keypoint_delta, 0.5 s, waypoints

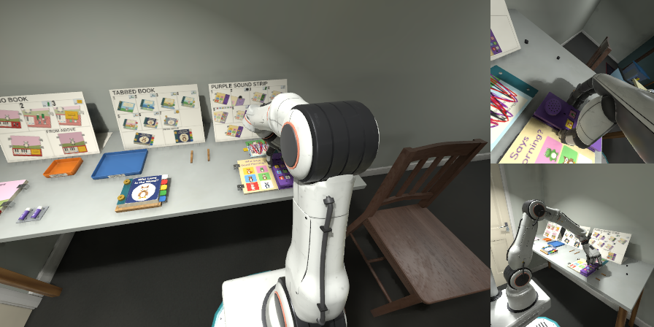R 165 597 608, -1 100 0, 98 1 17, 64, tips 21 19 177, 34 104 178, 9 104 178, -14 60 80, -31 60 72. Base. Camera 639, 0 70 71, 100 0 0

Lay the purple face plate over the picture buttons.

R499505500515499503486499496t502517499i499490498m500492498r500500500l501500500 B500500500
